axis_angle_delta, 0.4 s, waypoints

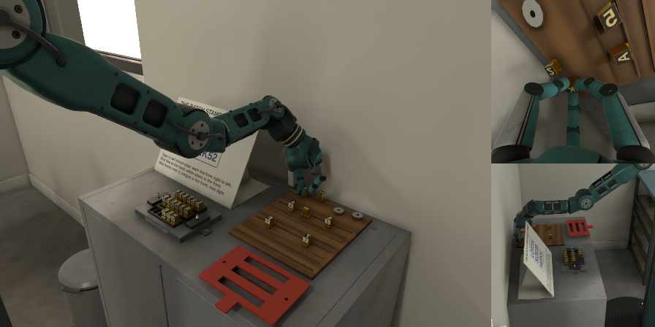R 688 117 938, 24 5 -97, -64 75 -12, 13, tips 0 -16 153, 11 6 152, -15 8 153. Base. Camera 89 -520 1426, 49 76 -43, 84 -54 0

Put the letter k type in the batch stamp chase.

position: -0.1 0.0 2.1; gripper: 0.0; thumb: 0.0 0.4 -0.2; index: -0.1 -0.1 -0.1; middle: 0.6 -0.3 -0.3
base: 0.0 0.0 0.0
